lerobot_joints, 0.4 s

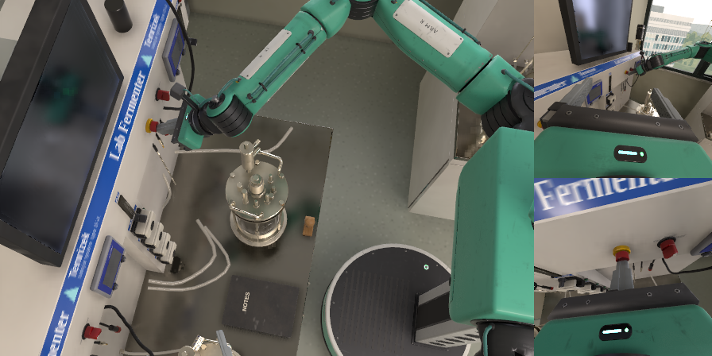R joints 99 32 -107 91 46 -57 -102, 793 -157 545, 78 -1 -63, -1 -100 0, 0. L joints 33 46 3 109 -73 63 -35, 600 301 731, 51 -86 -7, -86 -50 -7, 110. Torso joints 893. Camera 463 312 1606, 7 -35 -93, -98 -19 0
{"right_j1.pos": 99.0, "right_j2.pos": 32.5, "right_j3.pos": -106.9, "right_j4.pos": 91.2, "right_j5.pos": 46.3, "right_j6.pos": -57.1, "right_j7.pos": -101.6, "right_grip.pos": 0, "left_j1.pos": 33.4, "left_j2.pos": 46.2, "left_j3.pos": 2.7, "left_j4.pos": 108.6, "left_j5.pos": -73.4, "left_j6.pos": 63.2, "left_j7.pos": -35.1, "left_grip.pos": 100, "t1.pos": 892.7}

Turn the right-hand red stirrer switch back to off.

{"right_j1.pos": 97.0, "right_j2.pos": 38.4, "right_j3.pos": -105.5, "right_j4.pos": 101.2, "right_j5.pos": 34.8, "right_j6.pos": -58.6, "right_j7.pos": -90.3, "right_grip.pos": 24, "left_j1.pos": 33.2, "left_j2.pos": 46.3, "left_j3.pos": 2.9, "left_j4.pos": 109.1, "left_j5.pos": -73.3, "left_j6.pos": 63.1, "left_j7.pos": -34.9, "left_grip.pos": 100, "t1.pos": 892.6}
